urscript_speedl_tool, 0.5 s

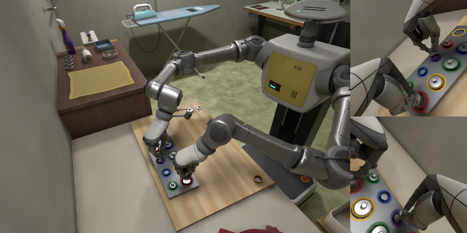R -107 635 569, -1 100 0, -68 0 -74, 0, tips 17 39 134, 17 62 135, 7 48 68, -11 46 61. L -4 636 469, 0 100 1, 99 0 12, 1, tips 16 -38 134, 17 -60 135, 7 -49 67, -11 -46 60. Base. Camera 713, -4 62 78, 100 7 0

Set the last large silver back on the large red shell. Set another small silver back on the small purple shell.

speedl(in_tool([-0.001, -0.002, 0.042, 0.01, 0.02, 0.00]), a=5) # right
rq_move(254) # right
set_thumb([0.000, -0.012, 0.002]) # right
set_index([-0.002, 0.011, 0.003]) # right
set_middle([0.000, 0.000, 0.000]) # right
set_ring([0.000, 0.000, 0.000]) # right
speedl(in_tool([0.003, -0.003, 0.041, -0.01, -0.02, 0.00]), a=5) # left
rq_move(255) # left
set_thumb([0.000, 0.011, 0.004]) # left
set_index([-0.001, -0.011, 0.006]) # left
set_middle([0.000, 0.000, 0.000]) # left
set_ring([0.000, 0.000, 0.000]) # left
set_base([0.000, 0.000, 0.000])
